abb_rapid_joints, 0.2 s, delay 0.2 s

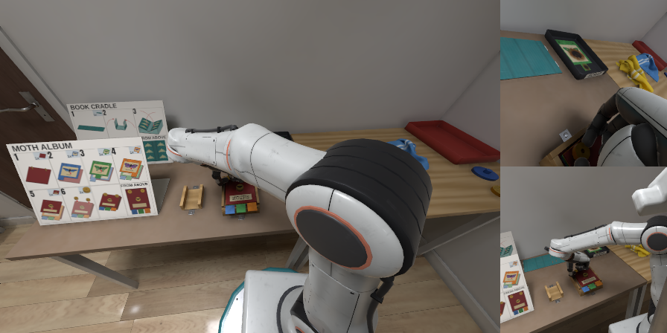R joints -49 8 107 -64 91 89, 475 269 58, 2 2 -100, 59 -81 0, 6, tips 24 46 154, 25 86 156, 9 62 92, -14 58 82, -31 58 75. Torso joints 304. Base. Camera 22 162 594, 71 4 -70, 6 -100 0
MoveAbsJ [-48.7,8.3,106.8,-64.3,91.1,89.1], vmax, fine, tool0;
g_MoveTo 6.4;
Set_thumb [23.5,46.4,154.1];
Set_index [25.1,86.4,155.9];
Set_middle [9.2,61.8,92.2];
Set_ring [-13.8,57.7,82.4];
Set_little [-30.5,58.1,74.7];
Set_torso [304.1];
Set_base [0.0,0.0,0.0];

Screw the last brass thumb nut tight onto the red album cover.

MoveAbsJ [-43.6,25.4,83.9,-65.1,128.0,103.6], vmax, fine, tool0;
g_MoveTo 0.0;
Set_thumb [25.1,50.3,152.7];
Set_index [25.7,83.0,154.4];
Set_middle [9.2,63.9,88.7];
Set_ring [-14.4,59.2,80.0];
Set_little [-30.4,58.9,72.7];
Set_base [0.1,0.0,0.0];
